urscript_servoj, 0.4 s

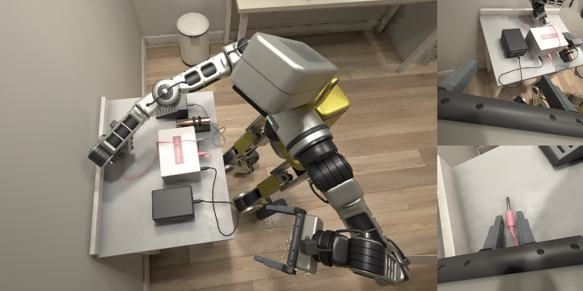R joints 82 3 -116 25 -98 107 140, 536 -274 16, -35 -62 -70, -87 49 0, 23. L joints -27 61 79 141 -61 87 -3, 271 284 279, 57 -55 -61, -68 -73 2, 110. Torso joints 324. Base. Camera 417 280 903, -20 -37 -91, -91 42 3
servoj([1.4287, 0.0583, -2.0292, 0.4380, -1.7061, 1.8657, 2.4384]) # right
rq_move(202) # right
servoj([-0.4778, 1.0704, 1.3764, 2.4684, -1.0569, 1.5194, -0.0577]) # left
rq_move(0) # left
set_torso([0.324])
set_base([0.000, 0.000, 0.0000])

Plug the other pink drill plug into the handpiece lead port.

servoj([1.4667, 0.0885, -2.0211, 0.5075, -1.6989, 1.8920, 2.4625]) # right
rq_move(255) # right
servoj([-0.4774, 1.0692, 1.3777, 2.4692, -1.0561, 1.5204, -0.0576]) # left
